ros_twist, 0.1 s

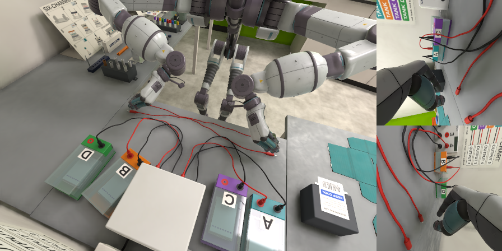R 716 -293 74, 17 -80 -57, 98 17 7, 5, tips 22 40 153, 24 76 154, 9 54 93. L 718 316 74, -4 82 -57, -99 -9 -7, 5, tips 21 -40 153, 24 -76 155, 8 -54 93. Base. Camera 1173 101 632, -60 -17 -78, -33 94 4

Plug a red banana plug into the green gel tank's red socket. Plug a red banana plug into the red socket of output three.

right_twist: {linear: {x: -0.005, y: -0.005, z: -0.091}, angular: {x: 0.00, y: 0.00, z: 0.09}}
right_gripper: {position: 0.005}
right_thumb: {thumb_x: 0.000, thumb_y: 0.000, thumb_z: 0.000}
right_index: {index_x: 0.000, index_y: 0.000, index_z: 0.000}
right_middle: {middle_x: 0.000, middle_y: 0.000, middle_z: 0.000}
left_twist: {linear: {x: 0.002, y: 0.002, z: -0.072}, angular: {x: 0.01, y: 0.00, z: -0.08}}
left_gripper: {position: 0.006}
left_thumb: {thumb_x: 0.000, thumb_y: 0.000, thumb_z: 0.000}
left_index: {index_x: 0.000, index_y: 0.000, index_z: 0.000}
left_middle: {middle_x: 0.000, middle_y: 0.000, middle_z: 0.000}
cmd_vel: {linear: {x: 0.000, y: 0.000}, angular: {z: 0.00}}
